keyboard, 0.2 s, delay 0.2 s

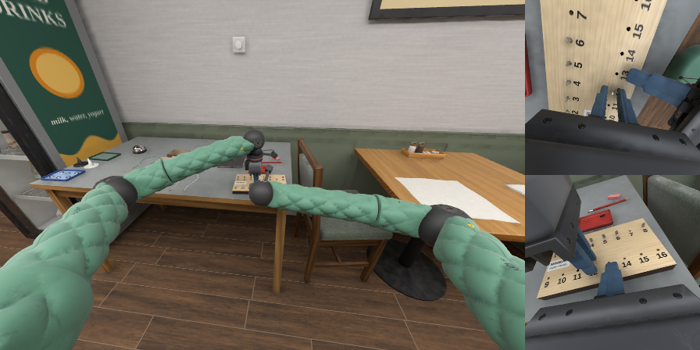R 11 446 670, 6 48 88, 100 0 -7, 0. L -27 444 699, 3 100 0, -2 0 -100, 18. Camera 479, 0 50 87, 100 0 0

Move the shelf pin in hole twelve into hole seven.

L> d1 f1 x18
